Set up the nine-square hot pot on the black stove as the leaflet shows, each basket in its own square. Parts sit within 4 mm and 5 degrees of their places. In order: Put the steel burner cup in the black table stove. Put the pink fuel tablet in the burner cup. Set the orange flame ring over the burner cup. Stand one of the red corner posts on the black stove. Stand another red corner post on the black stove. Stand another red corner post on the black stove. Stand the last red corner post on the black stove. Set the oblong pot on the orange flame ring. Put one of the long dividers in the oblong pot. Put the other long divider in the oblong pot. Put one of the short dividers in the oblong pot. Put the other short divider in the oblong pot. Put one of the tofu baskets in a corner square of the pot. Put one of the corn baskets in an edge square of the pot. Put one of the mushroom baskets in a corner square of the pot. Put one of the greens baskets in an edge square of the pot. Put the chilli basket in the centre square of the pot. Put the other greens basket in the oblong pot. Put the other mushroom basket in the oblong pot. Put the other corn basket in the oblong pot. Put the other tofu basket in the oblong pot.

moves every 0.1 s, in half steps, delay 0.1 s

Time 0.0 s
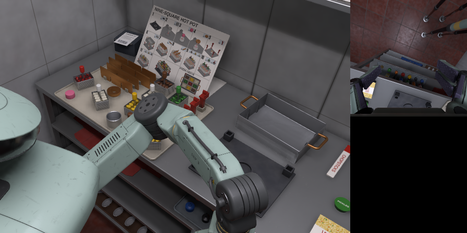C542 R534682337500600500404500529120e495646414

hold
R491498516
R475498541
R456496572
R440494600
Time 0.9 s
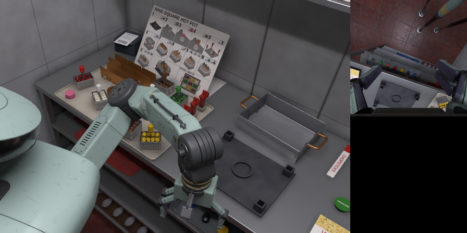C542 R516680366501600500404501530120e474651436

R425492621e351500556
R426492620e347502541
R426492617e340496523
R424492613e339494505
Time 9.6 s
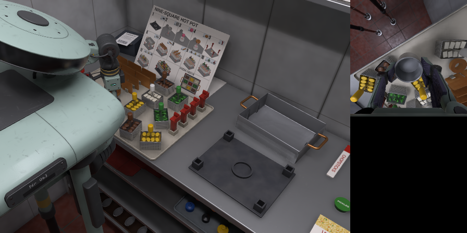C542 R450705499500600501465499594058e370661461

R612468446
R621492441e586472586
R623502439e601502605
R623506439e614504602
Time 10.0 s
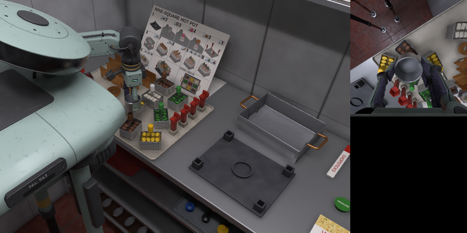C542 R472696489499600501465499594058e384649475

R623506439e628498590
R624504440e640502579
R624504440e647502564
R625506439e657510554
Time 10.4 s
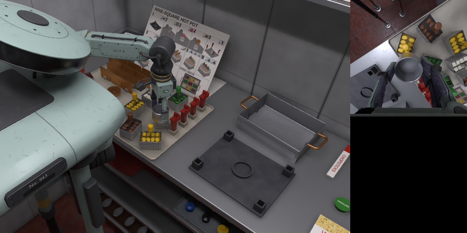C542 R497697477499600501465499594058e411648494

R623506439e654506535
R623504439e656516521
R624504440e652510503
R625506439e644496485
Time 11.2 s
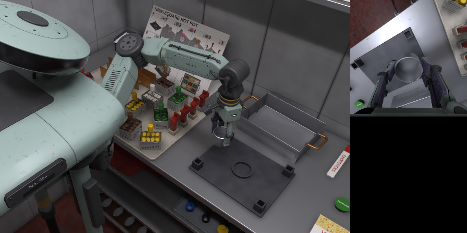C542 R550699452499600500465499594058e474652499

R580580460e579536471
R546594479e544544491
R522582491e518538503
R506550499
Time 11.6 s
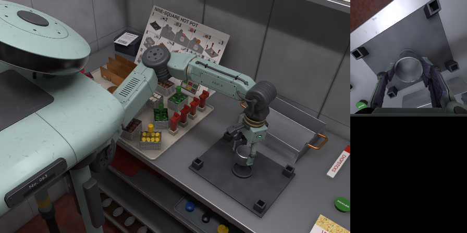C542 R567712444499600501465499594058e492658493

R500522500
R499508502
hold
hold
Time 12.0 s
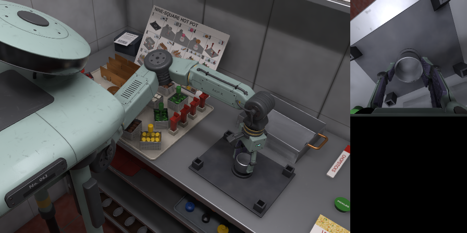C542 R568719443500600500465500594058e493662493

R500502500
R500506503
R500508503
R500510500
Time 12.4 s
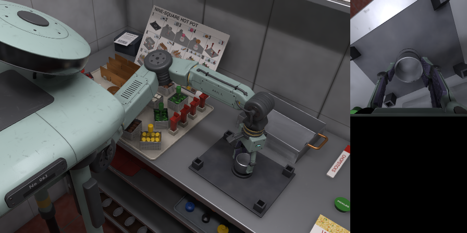C542 R568720444500600501465499594058e493662494

R500510500
R500510500
R500510500
R500510500
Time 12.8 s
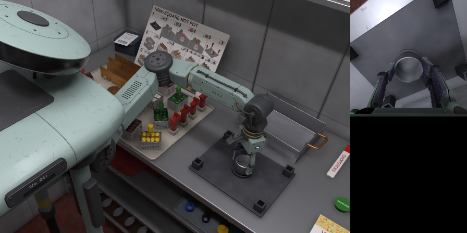C542 R568722444500600501465499594058e493663494

R500510500
R500510500
R500508500
R500504500
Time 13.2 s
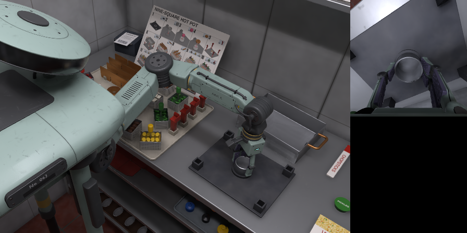C542 R568724444500600500465499594058e493664494

hold
hold
R500504500500500500513
hold
hold
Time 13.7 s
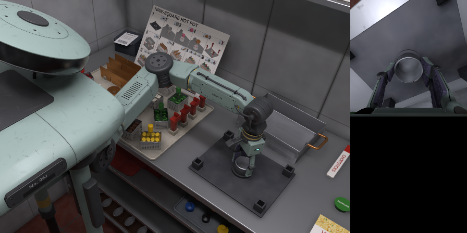C542 R568725444500600501465499594062e493665494

hold
hold
hold
R500484500
R500456500e496474495
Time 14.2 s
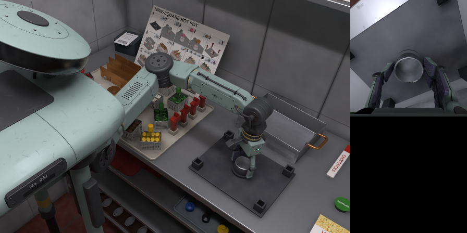C542 R568725444500600500465499594071e493664494

R492424504e485460496
R478398513e473452500
R450400530e449454512
R418430546e416470532
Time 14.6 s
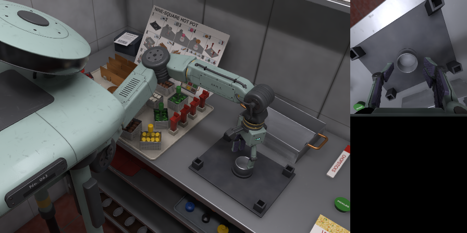C542 R565710445500600501465500594071e490657494

R395460561e389488545
R383484567e375502547
R380498570e372514542
R381502569e368522534
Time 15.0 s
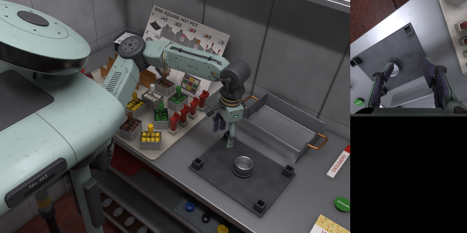C542 R545700456501600501465500594071e468654501

R379502569e363528523
R383500567e366532513
R381500569e356512493
R380500568e351502476
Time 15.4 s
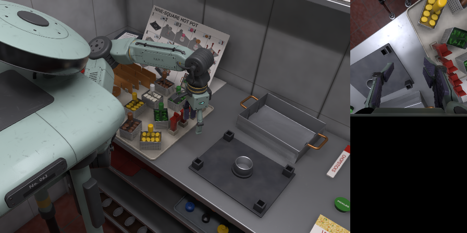C542 R521700470501600501465500594071e440659506

R379500569e347496458
R380502570e353498446
R380502570e361492429
R380500568e373504426
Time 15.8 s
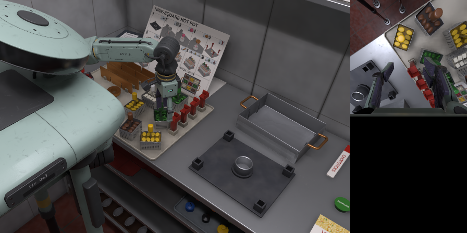C542 R496700484501600500465500594071e409660498

R381500569e389498418
R380500570e400492410
R381500569e416494412
R381500569e430494416
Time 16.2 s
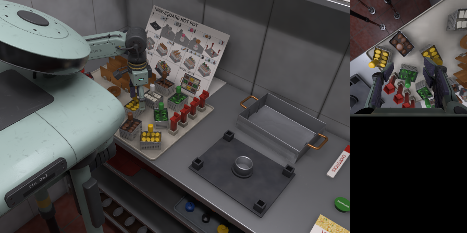C542 R470700498500600500465500594071e384659480

R381500569e444492421
R380500570e453506435
R381500569e466498442
R381500569e475490449
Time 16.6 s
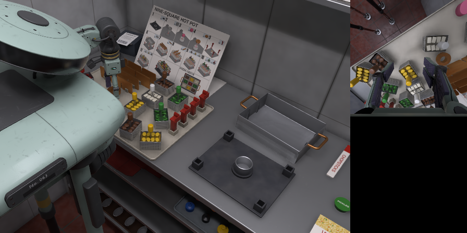C542 R445699512500600500465500594071e372660464

R383500567e482500464
R381500569e486512479
R381504569e490518493
R384508568e496502495
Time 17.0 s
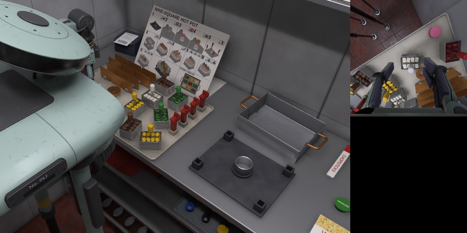C542 R417699528501600500465501594071e367661456

R393530563e499494494
R412564552e496514499
R443582533e490534500
R475574517e490536500
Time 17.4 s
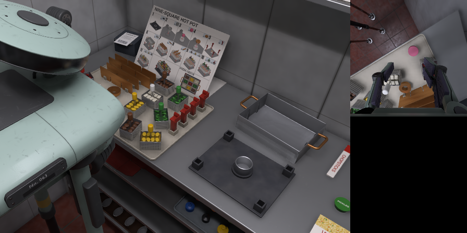C542 R396708539500600499465501594071e366664456

R495548506e494522501
R502524501
hold
hold
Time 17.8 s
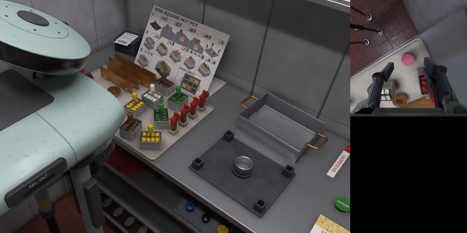C542 R395717540500600500465500594071e365667456

hold
R501520498500500500487
R500540497
R500546497
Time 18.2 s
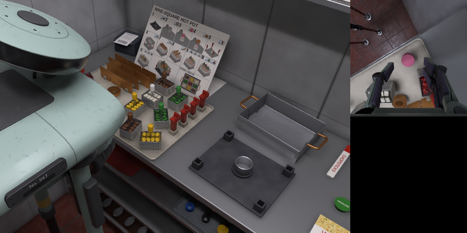C542 R395719540500600500465500594069e365668456

R498538499
R500522500
R500508500
hold
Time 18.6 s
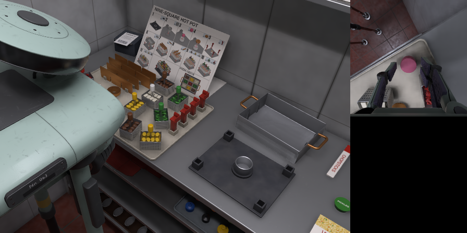C542 R395726540500600500465500594058e364673455

hold
hold
R500500500500500500472
hold
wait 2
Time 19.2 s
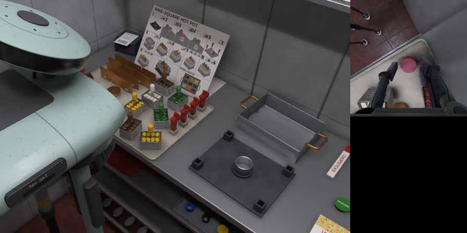C542 R395726540500600500465500594050e364673455

hold
hold
hold
hold
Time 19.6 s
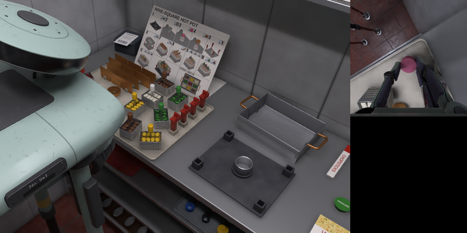C542 R395726540500600500465500594038e364673455

R500496500500500500490
R500470500e504478501
R500438500e507462498
R505402496e512450501
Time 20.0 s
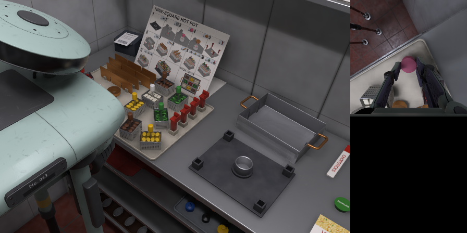C542 R395722540500600500465500594038e364671455

R517384490e516444502
R547392473e515444496
R579418454e513452492
R601454441e509464492
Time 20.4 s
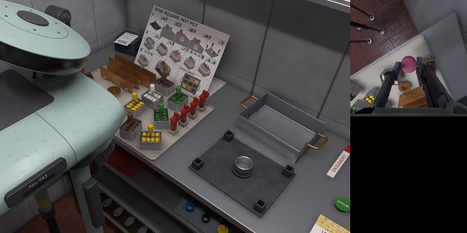C542 R402700536500600501465499594037e367660455

R617482433e508474496
R623498429e510480503
R620500430e514480511
R621500431e515500531
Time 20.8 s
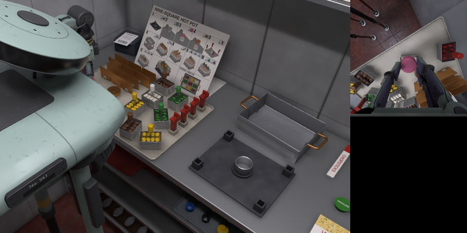C542 R426696523499600501465499594037e369653454

R621502431e521504546
R621502431e530492547
R621502431e539492559
R620500430e549496569
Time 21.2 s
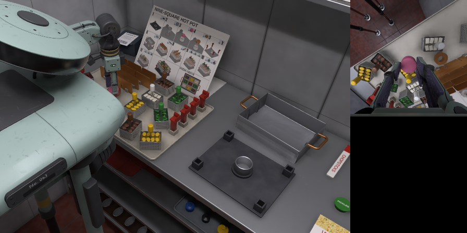C542 R451696508499600501465499594037e374651462

R620502430e560502580
R623502429e574496582
R623502429e588498586
R624500427e605494583
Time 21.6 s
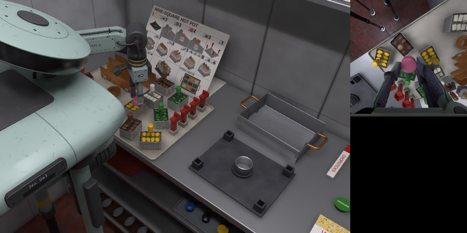C542 R476696494499600501465499594037e386649477

R621500431e616504582
R621500431e631504575
R621502431e637506564
R623502429e647502550
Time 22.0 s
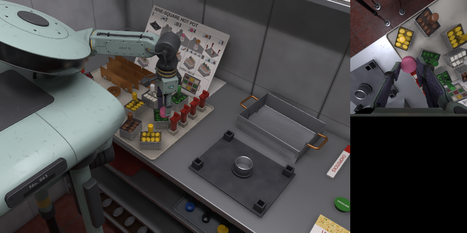C542 R502695480499600501465499594037e411648494

R623502429e651506535
R621500431e650506519
R623500429e654514507
R623502429
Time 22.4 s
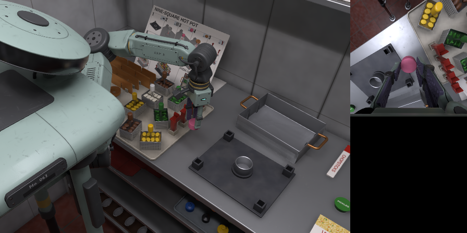C542 R527695466499600500465499594037e443649502

R620502430
R619502431
R617510433e630524462
R605542439
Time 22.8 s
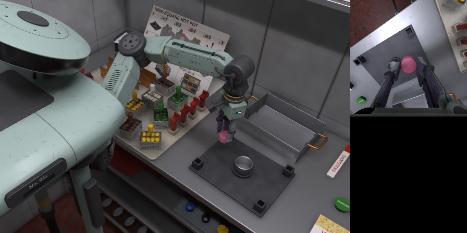C542 R552695452499600501465499594037e473648498

R586572452
R550576473
R520564490
R503538500
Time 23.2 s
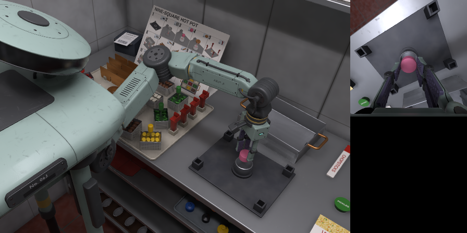C542 R567708443499600501465499594037e492657492

R500514500
hold
hold
R500506503
R502512504
